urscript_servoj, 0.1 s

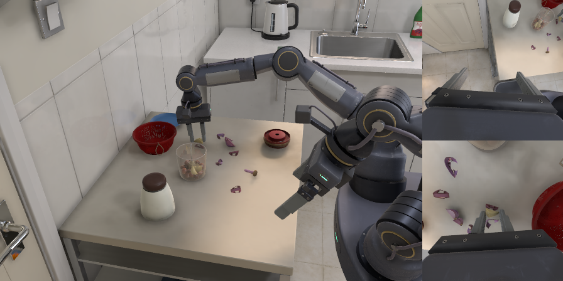R joints 4 60 13 41 -32 87 -91, 640 -232 916, -9 -2 -100, 98 18 -9, 31. L joints -35 -35 -14 116 -31 72 6, 310 283 1150, 53 -12 -84, -21 -98 0, 110. Torso joints 484. Base. Camera 315 846 1610, 21 -82 -53, -97 -23 -3
servoj([0.0634, 1.0555, 0.2352, 0.7223, -0.5648, 1.5161, -1.5961]) # right
rq_move(184) # right
servoj([-0.6048, -0.6075, -0.2522, 2.0205, -0.5344, 1.2542, 0.0976]) # left
rq_move(0) # left
set_torso([0.484])
set_base([0.000, 0.000, 0.0000])

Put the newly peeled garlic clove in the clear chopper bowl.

servoj([0.0573, 1.0519, 0.2355, 0.7066, -0.5628, 1.5358, -1.6009]) # right
rq_move(187) # right
set_base([0.000, 0.000, -0.0002])
